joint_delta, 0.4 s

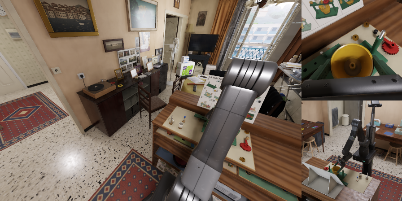R joints 3 40 91 109 -22 92, 634 -92 95, 60 -39 -69, -55 -84 0, 103. Torso joints 513. Base. Camera -95 50 687, 68 47 -57, 57 -82 0

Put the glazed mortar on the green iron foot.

R496510501474500531481 B500500500
